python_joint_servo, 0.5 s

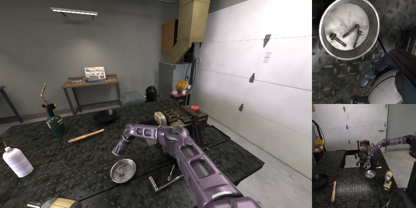R joints 80 27 -98 53 -63 49 18, 668 -109 146, 78 32 -54, -62 42 -66, 9, tips 13 24 104, 13 54 105, 6 37 62, -8 33 56, -18 33 50. Torso joints 755. Base. Head -32 26. Camera 130 -51 683, 77 -47 -44, -53 -85 0
arm.servo_j([1.388, 0.480, -1.710, 0.930, -1.097, 0.854, 0.317])
arm.gripper.move(0.009)
arm.move_thumb(0.013, 0.024, 0.104)
arm.move_index(0.013, 0.054, 0.105)
arm.move_middle(0.006, 0.037, 0.062)
arm.move_ring(-0.008, 0.033, 0.056)
arm.move_little(-0.018, 0.033, 0.050)
torso.move(0.755)
base.move(0.000, 0.000, 0.000)
head.move(-0.553, 0.449)

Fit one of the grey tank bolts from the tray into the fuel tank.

arm.servo_j([1.236, 0.519, -1.633, 0.970, -0.955, 0.741, 0.486])
